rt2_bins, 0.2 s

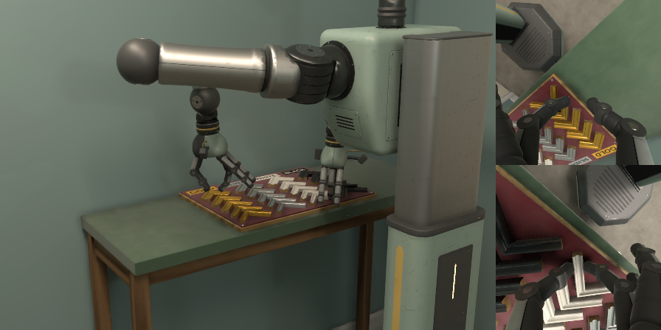R 356 -99 34, 0 8 -100, -70 71 5, 11, tips 0 -15 144, 23 78 145, 0 14 147, -23 78 145. L 373 295 129, -1 -8 -100, 71 70 -6, 22, tips 0 21 145, 23 -103 129, 0 -19 147, -23 -100 131. Base. Camera -981 1088 636, 80 -53 -28, -56 -83 -1

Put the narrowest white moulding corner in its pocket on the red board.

0 128 128 128 128 128 128 225 128 125 128 128 128 128 128 131 129 128 128 128 128 128 128 128 128 128 212 128 128 128 128 128 128 128 128 128 128 128 128 128 128 128
